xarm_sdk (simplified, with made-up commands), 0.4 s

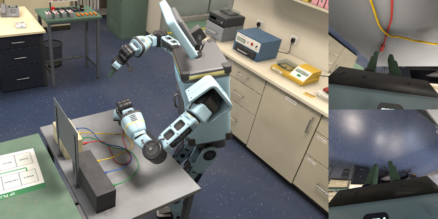R 464 -398 177, 45 -22 -86, 40 92 -2, 29. L 392 -7 71, -2 -50 -86, 100 -4 1, 29. Base. Camera 480 1542 1196, -17 -82 -54, -99 13 11
right.set_servo_cartesian([464.1, -397.7, 176.8, -178.7, 30.2, 157.0])
right.set_gripper_position(221)
left.set_servo_cartesian([392.0, -7.4, 70.6, 179.6, 30.3, 87.3])
left.set_gripper_position(221)
base.move(0.0, 0.0, 0.0)

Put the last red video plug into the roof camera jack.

right.set_servo_cartesian([464.1, -397.8, 176.7, -178.7, 30.2, 157.0])
left.set_servo_cartesian([390.3, -16.4, 52.9, 179.6, 30.3, 86.4])
